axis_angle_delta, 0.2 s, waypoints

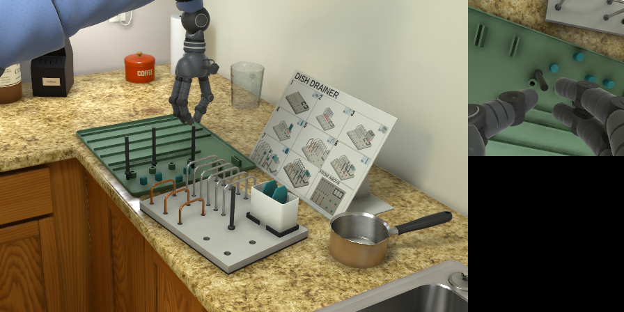R 818 -125 163, -14 -9 -99, -98 14 12, 16, tips 0 -20 176, 15 19 178, -15 18 178. Base. Camera -488 -1189 839, 74 52 -43, 59 -81 4

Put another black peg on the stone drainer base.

position: 0.1 0.0 -1.0; rotation: 0.11 0.10 -0.99 0.5; gripper: 1.6; thumb: 0.0 0.0 0.0; index: 0.0 0.0 0.0; middle: 0.0 0.0 0.0
base: 0.0 0.0 0.0
